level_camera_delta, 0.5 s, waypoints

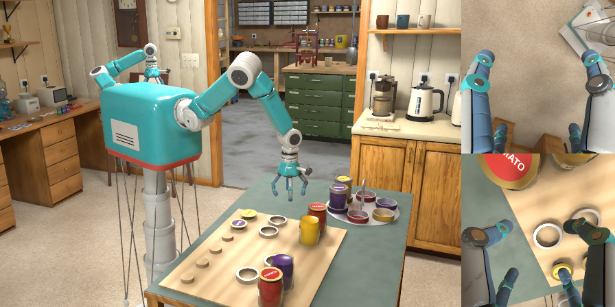R 197 668 1479, 1 100 -1, -100 1 5, 83, tips 0 -48 123, 48 0 123, 0 48 123, -48 0 123. L -427 444 2352, 0 100 0, 72 0 -70, 126, tips 0 73 123, 73 0 123, 0 -73 123, -73 0 123. Base. Camera 1645, -1 33 95, 100 3 0

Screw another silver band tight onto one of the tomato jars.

R418551430500442500501t500501500i499500500m500500500 L500500500500500500500 B500500500
